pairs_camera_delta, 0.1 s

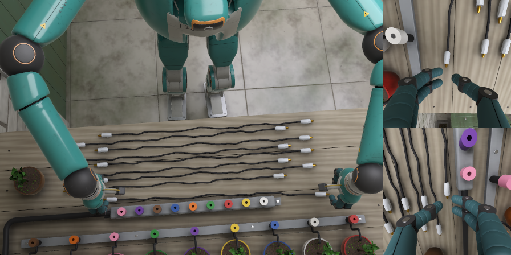R -251 195 1155, 0 31 95, 2 95 -31, 16, tips 0 -17 145, 12 16 146, -12 16 146. L 403 178 1155, 1 28 96, -2 -96 28, 16, tips 0 17 145, 12 -16 147, -12 -16 147. Base. Camera 1221, 0 -27 -96

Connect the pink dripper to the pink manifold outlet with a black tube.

R: position x=+0 y=+3 z=+10 rotation rx=-7.5 ry=+0.0 rz=+0.0 grip=+1 thumb thumb_x=+0 thumb_y=+0 thumb_z=+0 index index_x=+0 index_y=+0 index_z=+0 middle middle_x=+0 middle_y=+0 middle_z=+0 | L: position x=+0 y=+0 z=+0 grip=+1 index index_x=+0 index_y=+0 index_z=+0 middle middle_x=+0 middle_y=+0 middle_z=+0
